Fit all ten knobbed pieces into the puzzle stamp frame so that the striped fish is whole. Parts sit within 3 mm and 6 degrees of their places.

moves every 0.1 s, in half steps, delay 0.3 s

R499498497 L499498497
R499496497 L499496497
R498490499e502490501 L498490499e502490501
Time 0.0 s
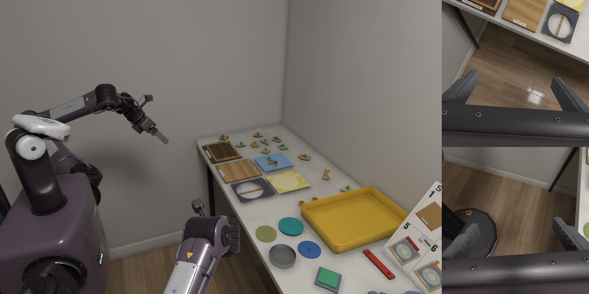C530 R478661396464568564578485561110e466629285 L431644521548583528559493420110e328608484

R498480499e502480501 L498480499e501480503
R497472497e502472501 L497470497e501470503
R497464497e502464501 L497462497e501462503
R499456497e502458501 L499456497e502456501
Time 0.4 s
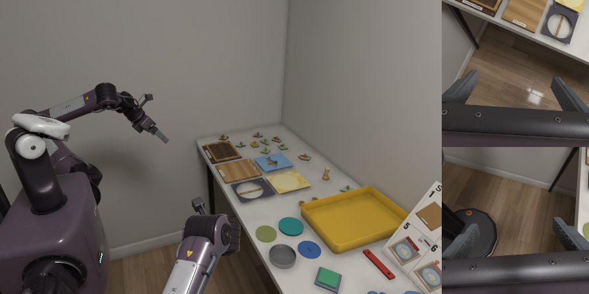C530 R478659396463568564578485561110e466628285 L431642522548583528559493420110e329607484

R499450497e501456503 L499450497e504454501
R498448499e501456503 L498448499e504454501
R498454499e501458503 L498454499e504456501
R499460497e502460501 L497458497e502460501
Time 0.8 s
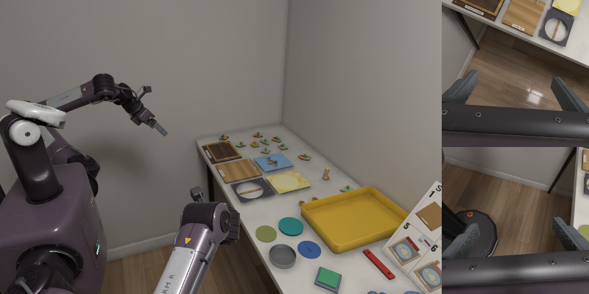C530 R478650395464568564578485561110e466620285 L431634521548583528559493420110e329599484

R499460497e502460501 L499458497e501460503
R499458497e502460501 L499458497e501458503
R498460499e502460501 L499460497e501458503
R496458499e500458500 L497458497e501458503
